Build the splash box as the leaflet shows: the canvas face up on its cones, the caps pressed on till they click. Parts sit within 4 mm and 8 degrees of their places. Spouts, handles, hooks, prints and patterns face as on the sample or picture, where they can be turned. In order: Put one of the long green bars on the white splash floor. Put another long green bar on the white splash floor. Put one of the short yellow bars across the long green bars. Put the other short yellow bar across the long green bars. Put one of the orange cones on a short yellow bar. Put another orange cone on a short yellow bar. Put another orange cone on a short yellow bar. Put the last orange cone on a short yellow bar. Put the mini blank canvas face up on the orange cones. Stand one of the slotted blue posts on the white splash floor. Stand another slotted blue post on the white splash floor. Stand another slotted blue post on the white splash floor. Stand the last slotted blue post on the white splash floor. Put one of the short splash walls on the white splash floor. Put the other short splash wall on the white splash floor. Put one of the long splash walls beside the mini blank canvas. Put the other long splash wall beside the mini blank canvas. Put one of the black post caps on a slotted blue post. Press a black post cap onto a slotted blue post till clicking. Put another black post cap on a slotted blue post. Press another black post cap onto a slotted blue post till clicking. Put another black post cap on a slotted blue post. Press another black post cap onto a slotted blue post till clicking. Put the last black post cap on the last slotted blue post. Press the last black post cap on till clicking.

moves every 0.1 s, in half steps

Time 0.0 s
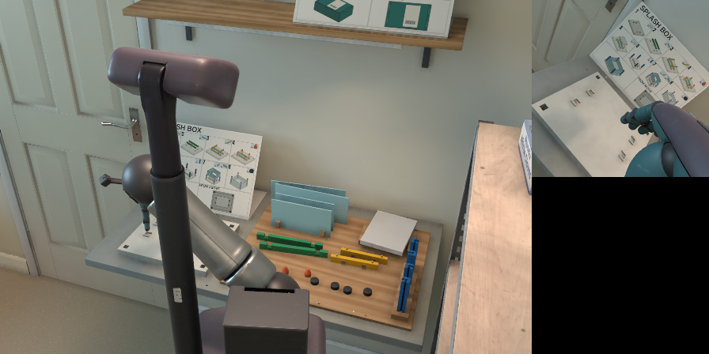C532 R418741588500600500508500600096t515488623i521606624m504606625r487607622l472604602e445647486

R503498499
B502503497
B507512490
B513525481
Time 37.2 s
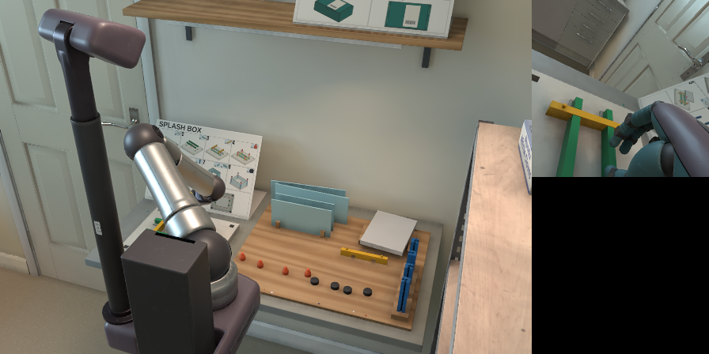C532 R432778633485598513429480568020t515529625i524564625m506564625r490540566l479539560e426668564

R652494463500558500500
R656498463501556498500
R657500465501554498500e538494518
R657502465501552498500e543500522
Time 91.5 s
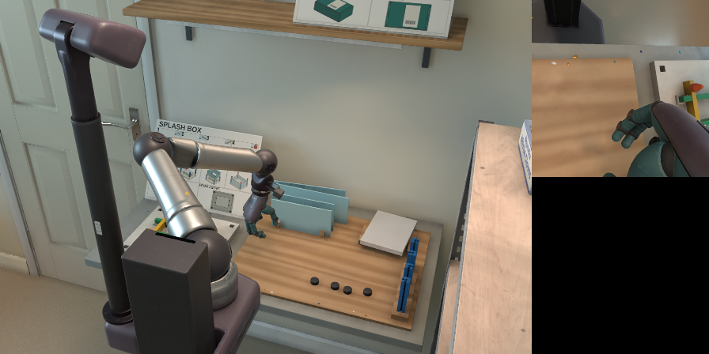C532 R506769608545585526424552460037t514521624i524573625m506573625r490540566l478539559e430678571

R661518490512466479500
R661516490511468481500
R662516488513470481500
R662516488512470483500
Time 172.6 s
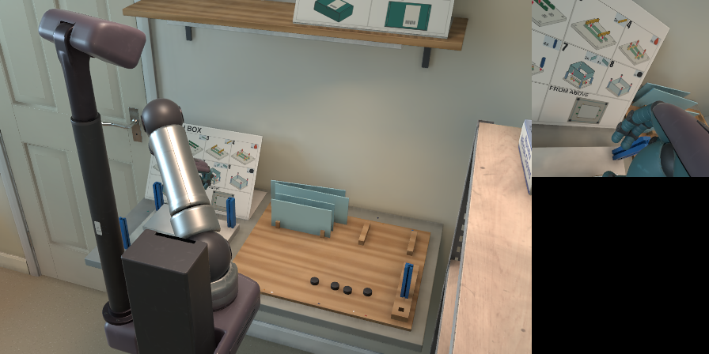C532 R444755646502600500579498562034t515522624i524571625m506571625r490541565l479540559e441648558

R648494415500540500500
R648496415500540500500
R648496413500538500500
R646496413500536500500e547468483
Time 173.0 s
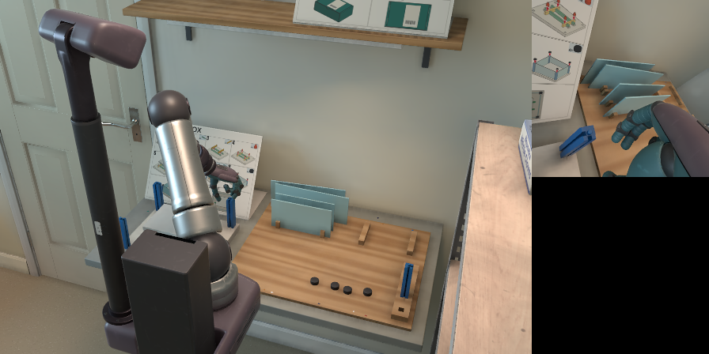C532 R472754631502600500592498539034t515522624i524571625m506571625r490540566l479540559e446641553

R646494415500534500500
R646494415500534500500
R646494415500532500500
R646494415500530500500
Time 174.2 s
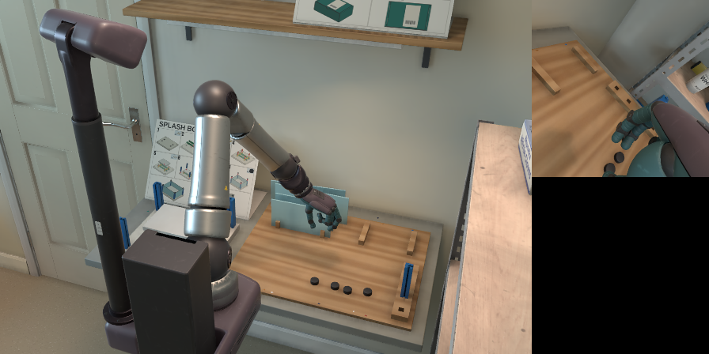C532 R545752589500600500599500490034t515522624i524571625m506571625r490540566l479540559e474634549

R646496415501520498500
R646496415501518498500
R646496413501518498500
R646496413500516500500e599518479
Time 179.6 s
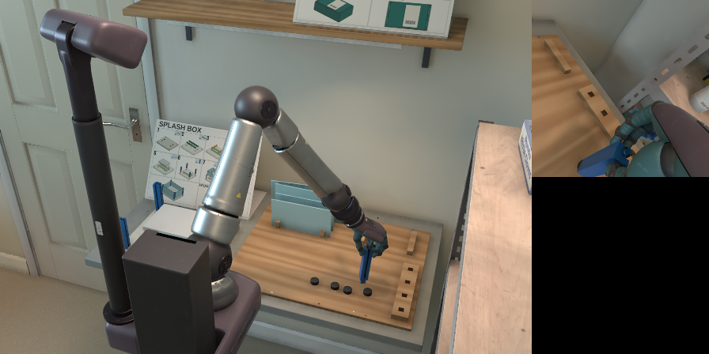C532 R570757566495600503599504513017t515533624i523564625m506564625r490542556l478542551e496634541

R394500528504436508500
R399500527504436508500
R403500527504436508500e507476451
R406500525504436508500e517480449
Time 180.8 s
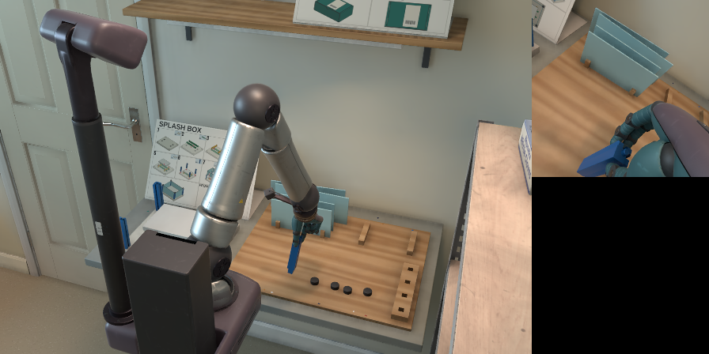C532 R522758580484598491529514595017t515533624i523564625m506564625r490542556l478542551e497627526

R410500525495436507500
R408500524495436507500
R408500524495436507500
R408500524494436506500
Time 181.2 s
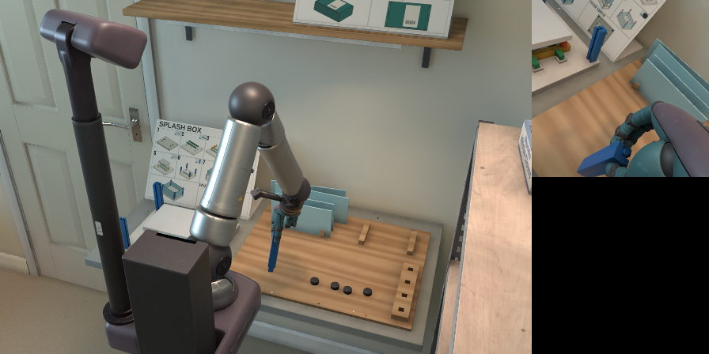C532 R507758584485597482492516598017t515533624i523564625m506564625r490542556l478542551e494628531

R406500525494436506500
R403500527494436504500t501524491m499486494r499501500e480512537
R401500528494436504500e479514539
R399502527492436504500e474516542
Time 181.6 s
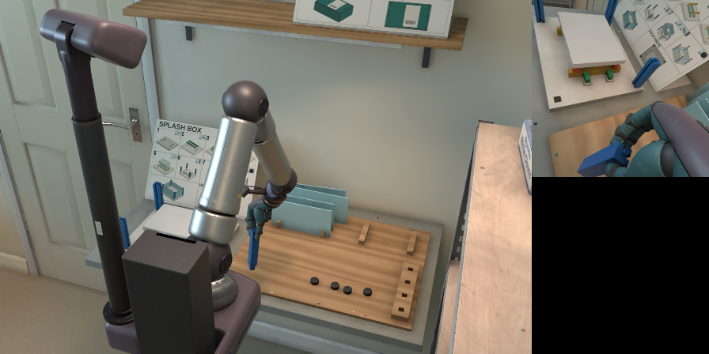C532 R493758588490596475460519590017t515532624i523564625m506564625r490543556l478542551e490629537

R394502530493436502500e468518546
R389502530493436502500e461522548
R385502531493436502500e456524550
R378502532494436500500e451528553
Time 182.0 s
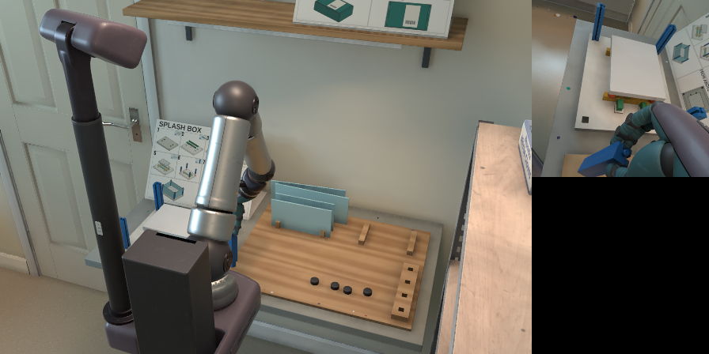C532 R475759593499595468430522568017t515532624i523564625m506564625r490543556l478542551e484633545

R378504532494438500500e435530555
R378508530494444498500e421532554
R395512526496456499500e415532548
R416514521498470499500e429528536
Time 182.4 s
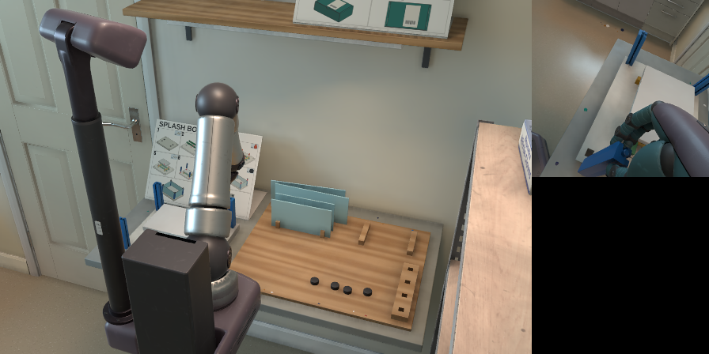C532 R453760599513593466410525536017t515532624i523564625m506564625r490543556l478542551e472638554

R447512513
R473508505
R491502501500498500500
hold
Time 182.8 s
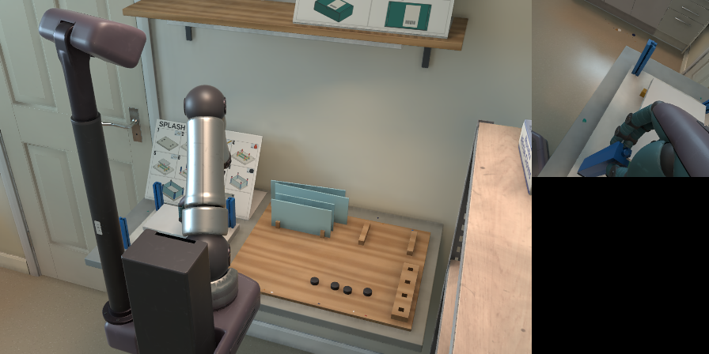C532 R446762601515593467408525529017t515532624i523564625m506564625r490543556l478542551e466640556

hold
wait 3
R503498497
R506498496
hold
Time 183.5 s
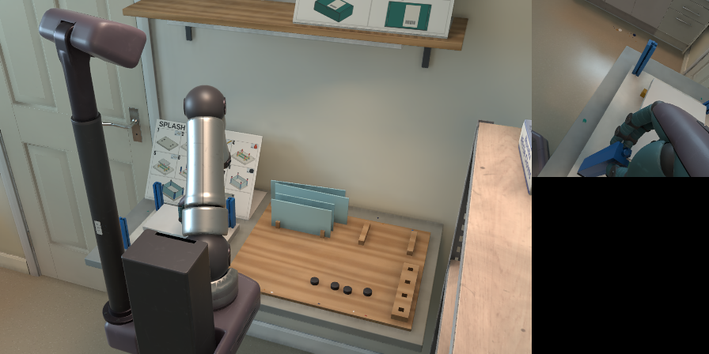C532 R446762601515593467408525529017t515532624i523564625m506564625r490543556l478542551e466640557

hold
Rt503524490
hold
hold
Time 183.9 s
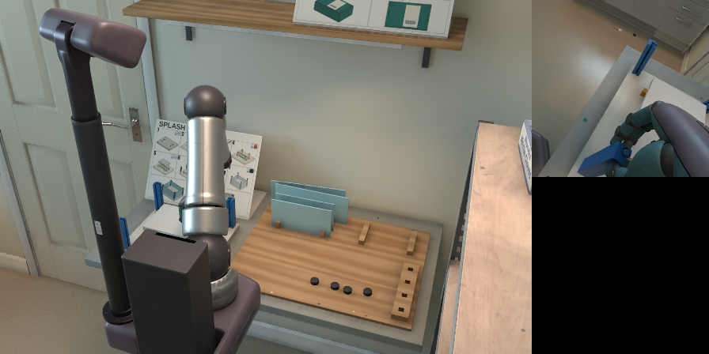C532 R447762601515593467408525529017t515532624i523564625m506564625r490543556l478542551e466640556

R503506499
R503514499
R503518497
R503516499
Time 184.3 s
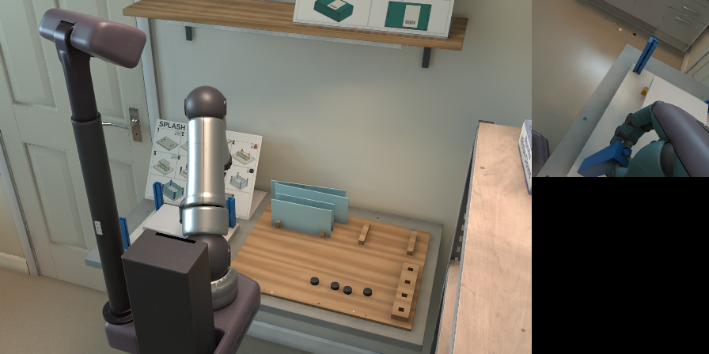C532 R447764601515593467408525529017t515532624i523564625m506564625r490543556l478542551e467641558

R500508500
R499504504
R497500508
R497500508
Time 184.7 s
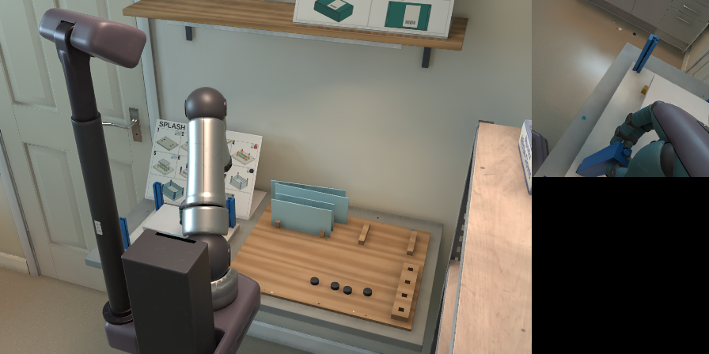C532 R447765602515593467408525529017t515532624i523564625m506564625r490543556l478542551e466642559

R499500504502498501500
R501498496505498504500
R505496485512500507500
R511494474522500510500
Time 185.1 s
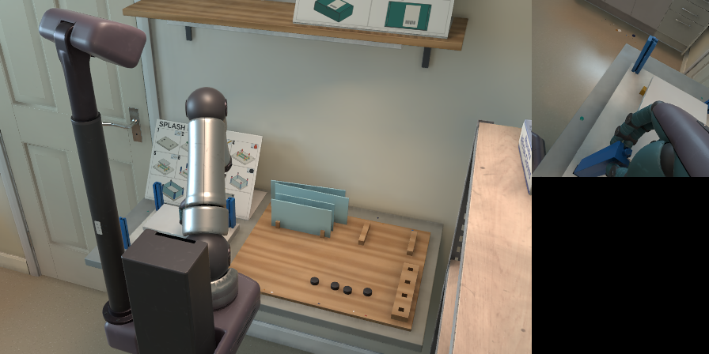C532 R446765602514594469407523529017t515532623i523564625m506564625r490543556l478542551e467642558

R517494466529500513500
R518494462532500516500
R519496458532500516500
R519498458531500515500
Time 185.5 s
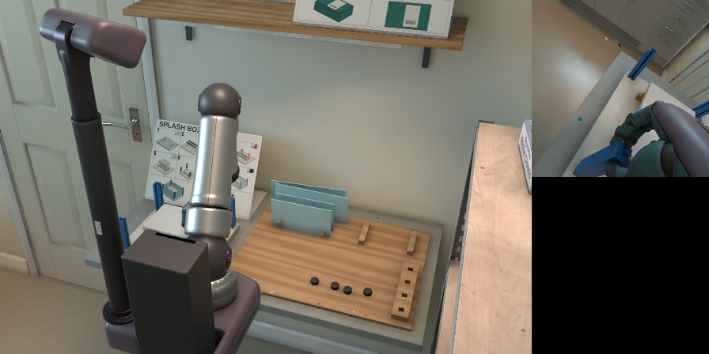C532 R449765597506599486406510532017t515532623i523564625m506564625r490543556l478542551e477637552

R516502461528500512500
R514504467520500509500e564498476
R510506478513500505500
hold
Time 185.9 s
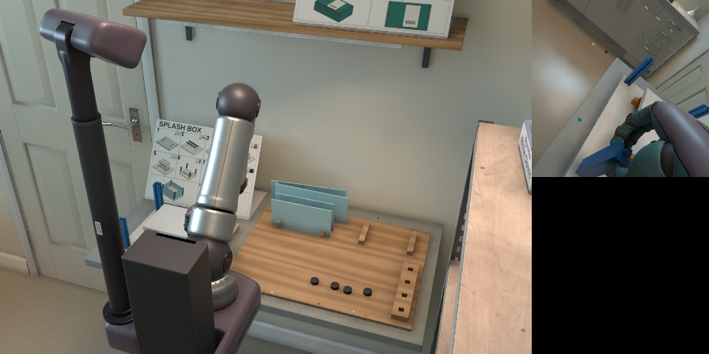C532 R451765592500600499406501533016t515532623i523564625m506564625r490543556l478542551e487635547

hold
hold
hold
R502510494502500501500t503528489i499485495m499484493
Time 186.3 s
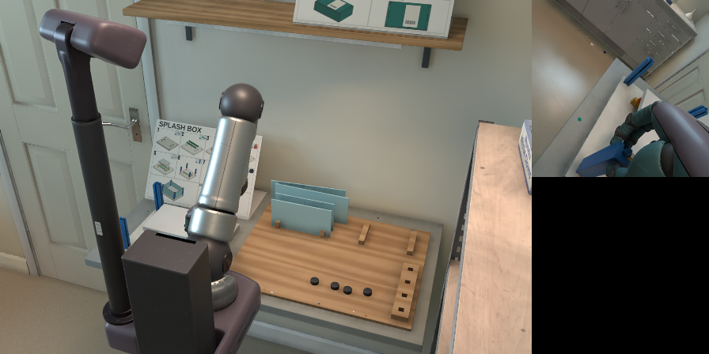C532 R451765592500600501406500533016t515532623i523564625m506564625r490543556l478542551e488635547

R503516492504498501500t505536483i498480493m499480490
R503522492t505537481i497480492m499479489
R502526494t505539481i497479492m499478489
R501526496
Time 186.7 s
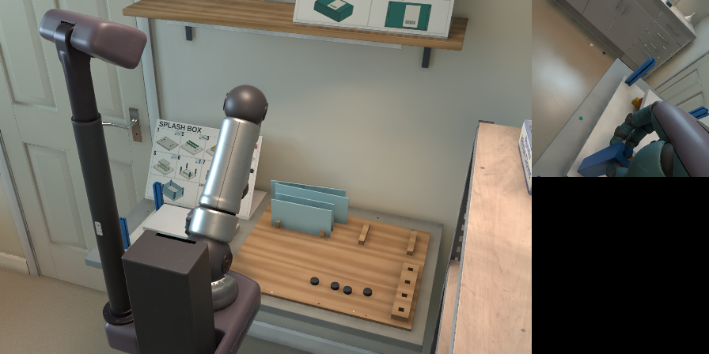C532 R451767592499600502405499532016t515532624i524563625m503562624r490543556l478542551e490636547

R501528498t505539480i497479492m502480490
R501526498i496481493
R501526498500500500500t506541479i496480492m501481491
R501528496
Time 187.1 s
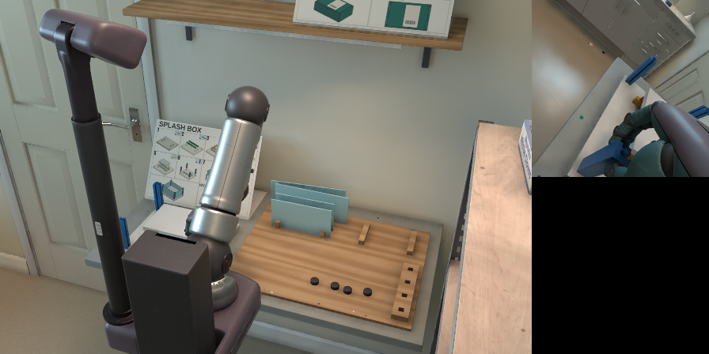C532 R451768592499600503405498532016t517532624i526563625m509562624r490543556l478542551e491637548

hold
hold
hold
hold
R502514501496498501500
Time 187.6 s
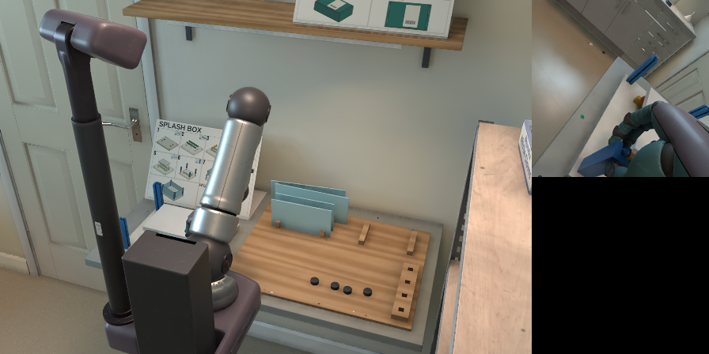C532 R451769591499600503405498532016t517532624i526563625m508563624r490543556l478542551e492638549

R501510504494498500500
R501514504494498500500
R500520500
R501522498
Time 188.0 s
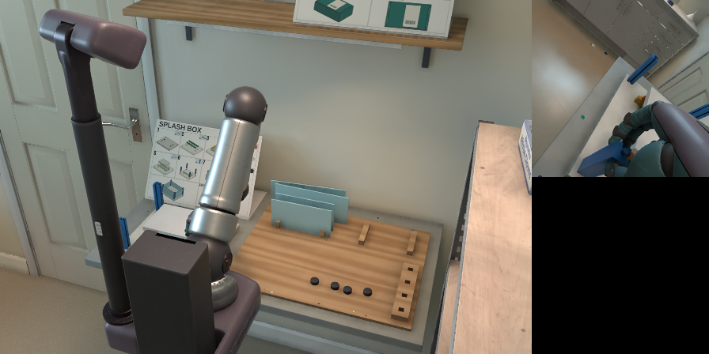C532 R451769592499600500405499532016t517532624i526563625m508563624r490543556l478542551e490638550

R501524496
R501526496
R501526496
hold
R501526496
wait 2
R501514496t502522492i497490497m498490496
R501502498t501500500i500499500m500499500
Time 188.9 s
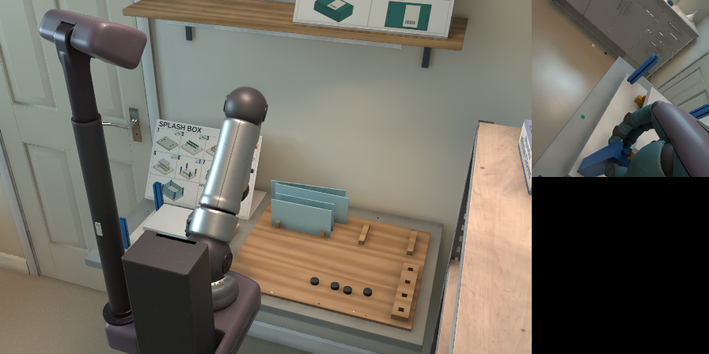C532 R451769592499600500405499532016t516532624i525563625m508563624r490543556l478542551e490638550

R501500498t500498500i500502500m500502500
R501498498t500496500i501504500m501503500
R501484496t499494500i500506500m500506500r500499502l500499501
R501466498500502500500t499493500i499506500m499506500r500500504l501498505
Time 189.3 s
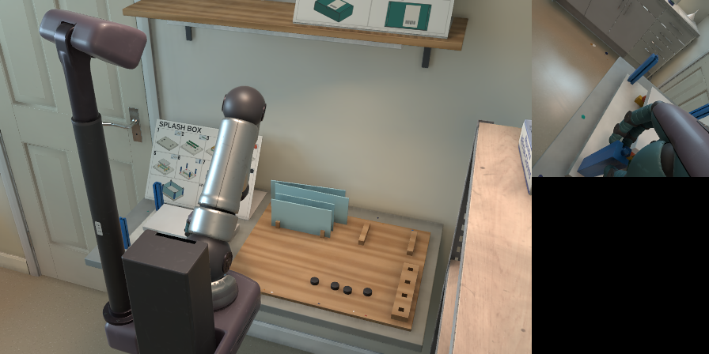C532 R451768592499600500405499531024t516528624i526567625m508567625r490543556l478542551e489638549

R503448499500510500500t499496500i498502500m499503500r500499504l500499503
R504438499500518500500r500498506l501499505e484460450
R511438504499528502500t499500501m499499501r500498505l501499504e487460447
R522444510499534502500t499504501i499496501m499496501r500499505l501499505
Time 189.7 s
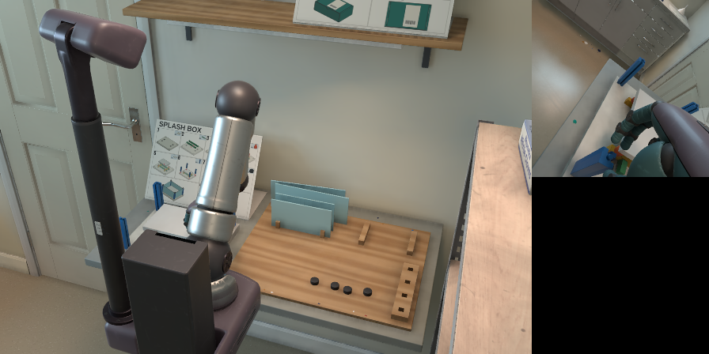C532 R452760592499600500407500537031t515524624i524570625m507570625r490541562l478540556e486631542

R534454519501538503500
R546462525502540501500t500505500i500495500m500495500l500500501
R565476538502544501500t501511497i500495498m500495498l500500499
R584486550502548501500t500501500i500498500m500499500l501500500
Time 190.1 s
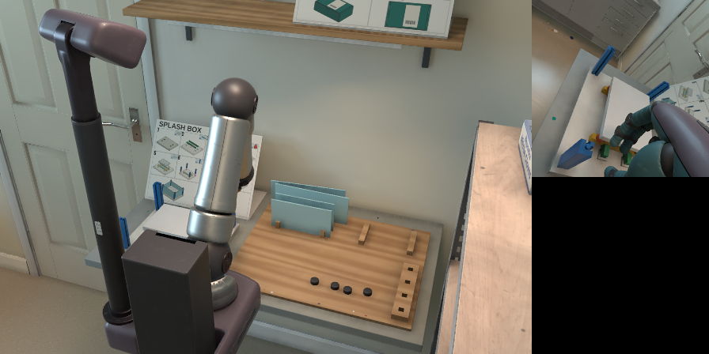C532 R459752597499600501420499560019t515530624i524564625m506564625r490540566l478539559e485627535

R603494563501554503500t500499500l501500500
R617500570502558501500m500501501
R628500576502560501500
R633500578502558501500e530522524
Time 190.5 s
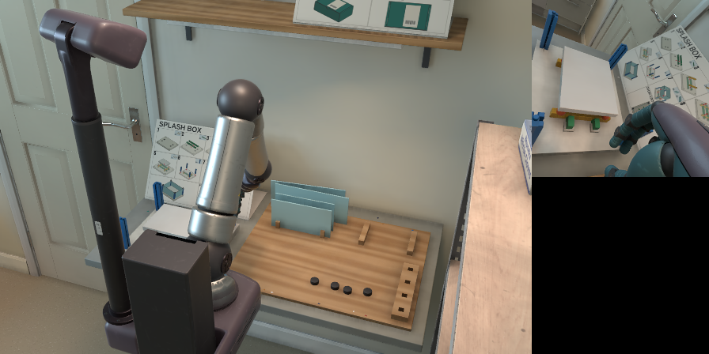C532 R477752609498600502443497582020t515529624i523564626m506565625r490540566l479539559e489629537

R637500579503556499500e530526528
R636502581503554499500
R636502581503550499500
R636502583503548499500
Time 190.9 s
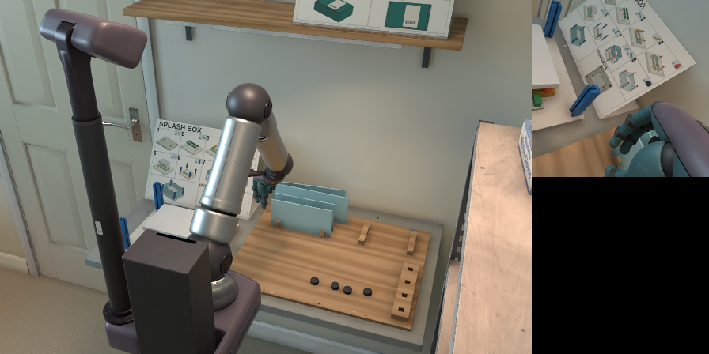C532 R500752623498600503472497596020t515529624i523564626m506564625r490540566l479539559e493634543

R636500583503544499500
R634500583503542499500
R634500583503538499500
R634500583503536499500e513568564
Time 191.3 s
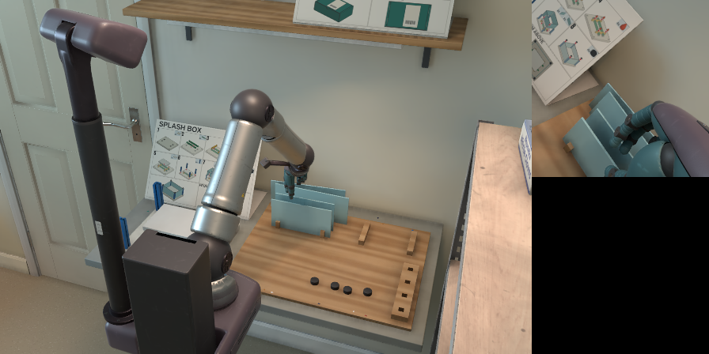C532 R523753637499600504496496600020t515529624i523564626m506564625r490540566l479539559e494642553

R634500583503534499500
R634502583503532499500
R630502581503528499500
R625506577503524499500
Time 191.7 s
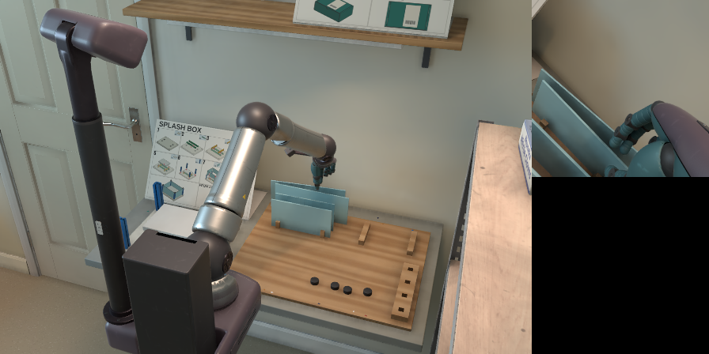C532 R543753649500600504513496599020t515529624i523564626m506564625r490540566l479539559e496656564

R608514567503518499500
R587526553503514499500
R557538536501510498500
R531542520
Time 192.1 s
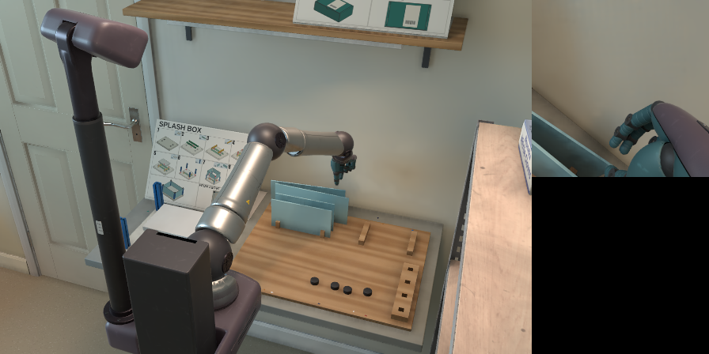C532 R562757661501600505525495597020t515529624i523564626m506564625r490540566l479539559e502674571

R514530509
hold
R501504498
hold
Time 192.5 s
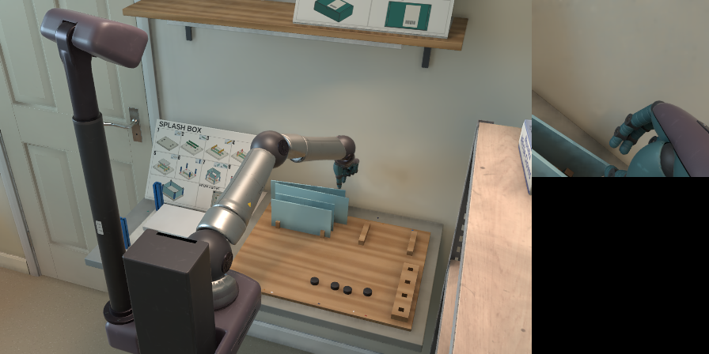C532 R564761663501600505526495597020t515529624i523564626m506564625r490540566l479539559e503678572

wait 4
R499498497
hold
hold
R499514497
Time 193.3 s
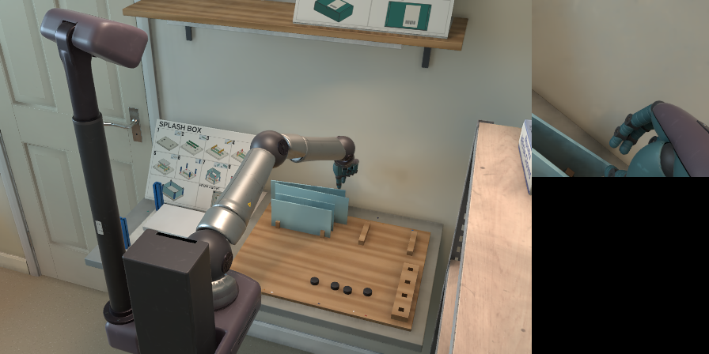C532 R564761663501600505526495597020t515529624i523564626m506564625r490540566l479539559e503678572

R499532497502502501500e511518500
R499546497e515524499
R499546497e513526500
R499532497
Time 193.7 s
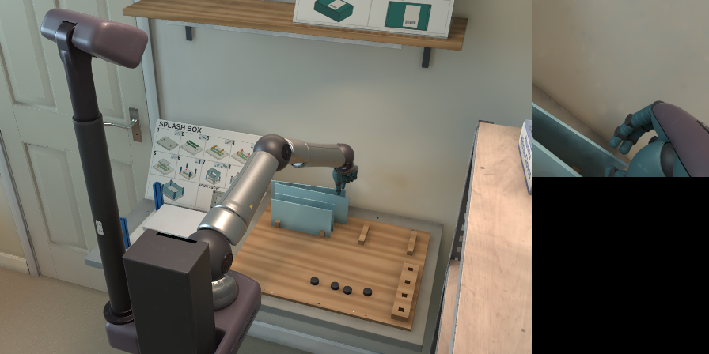C532 R564768663501600506526494596020t515529624i523564626m506564625r490540566l479539559e505681572

hold
R501504498501500498500
Rt500505500i500494500m500495500
hold
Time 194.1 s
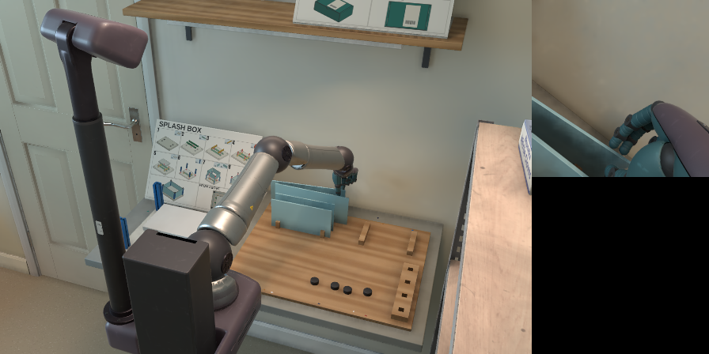C532 R564770663502600506526494596016t515531624i524561626m506562626r490540566l479539559e505682572

Ri500493499m500495500
Rt500504500i500493499m500495500
Rt500504500i500494500m500495500
Ri500495500m500495500
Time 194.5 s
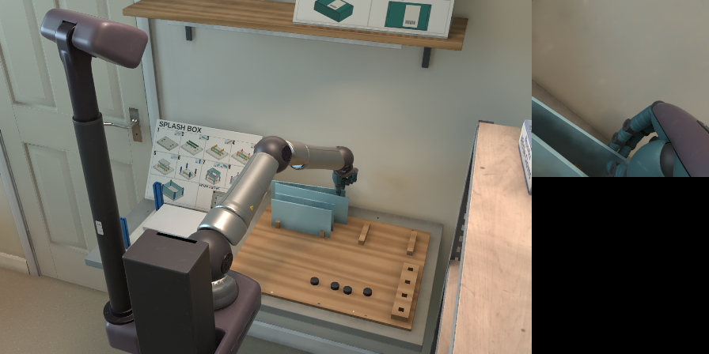C532 R564770663502600506526494596004t515536624i524554626m506556626r490540566l479539559e505682572

Rt500504500i500501500m500494500
Rt500504500i500501499
Rt500501500i500499499m500499499
Rt501508497i499493498m500495496r500500499l500500499
